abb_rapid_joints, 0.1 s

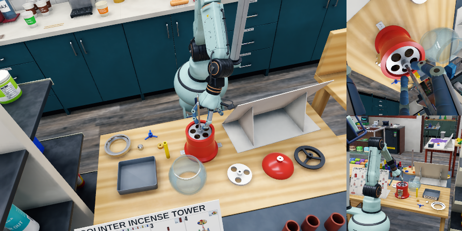R joints 3 0 126 -37 35 86, 384 -108 169, 20 -36 -91, 45 -79 41, 96, tips 0 -119 121, 22 12 147, -21 12 147. Torso joints 143. Base. Camera 1082 -255 939, -71 3 -70, 16 98 -12
MoveAbsJ [2.9,-0.2,126.3,-36.5,34.7,86.5], vmax, fine, tool0;
g_MoveTo 95.9;
Set_thumb [0.0,-118.8,120.6];
Set_index [21.6,12.3,146.6];
Set_middle [-21.0,12.1,146.8];
Set_torso [142.7];
Set_base [0.0,0.0,0.0];

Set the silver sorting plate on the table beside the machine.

MoveAbsJ [4.0,2.5,127.0,-39.7,31.3,89.3], vmax, fine, tool0;
g_MoveTo 95.3;
Set_thumb [0.0,-118.8,121.6];
Set_index [21.7,12.6,147.4];
Set_middle [-20.9,12.5,146.5];
Set_base [0.0,-0.2,0.0];
